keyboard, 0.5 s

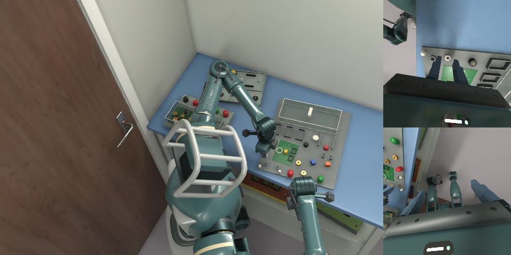R 165 1374 503, 0 100 0, 15 0 -99, 110. L 88 1578 853, 0 100 0, 49 0 87, 28. Base. Camera 2477, -13 84 53, 99 15 0

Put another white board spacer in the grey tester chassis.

L> f2
